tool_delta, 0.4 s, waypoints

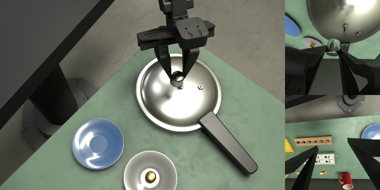R -246 448 24, -3 100 -5, 50 6 86, 66. L 97 528 281, 15 81 -57, 97 -1 24, 27. Camera 649, 4 92 40, 100 -4 0

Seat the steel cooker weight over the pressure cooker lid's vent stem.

R500500500 L515527501498500498490
